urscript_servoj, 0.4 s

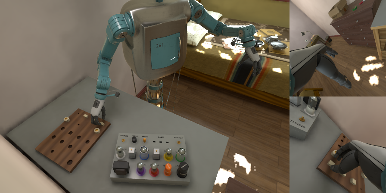R joints -35 12 32 129 4 -71 43, 216 -485 62, 1 0 -100, 56 -83 0, 27, tips 15 26 125, 24 67 125, 6 68 126. L joints -9 55 18 122 51 -75 17, 397 423 206, 0 0 -100, -100 0 0, 96, tips 15 12 123, 21 -106 124, 4 -106 125. Torso joints 435. Base. Camera 862 -517 816, -64 32 -70, 47 88 -3
servoj([-0.6052, 0.2091, 0.5559, 2.2510, 0.0623, -1.2312, 0.7467]) # right
rq_move(183) # right
set_thumb([0.015, 0.026, 0.125]) # right
set_index([0.024, 0.067, 0.125]) # right
set_middle([0.006, 0.068, 0.126]) # right
servoj([-0.1564, 0.9613, 0.3151, 2.1219, 0.8881, -1.3003, 0.2929]) # left
rq_move(0) # left
set_thumb([0.015, 0.012, 0.123]) # left
set_index([0.021, -0.106, 0.124]) # left
set_middle([0.004, -0.106, 0.125]) # left
set_torso([0.435])
set_base([0.000, 0.000, 0.0000])

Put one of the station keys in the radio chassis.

servoj([-0.6024, 0.1969, 0.5371, 2.1983, 0.0443, -1.1708, 0.7425]) # right
rq_move(185) # right
set_index([0.023, 0.068, 0.125]) # right
set_base([0.000, 0.000, -0.0002])
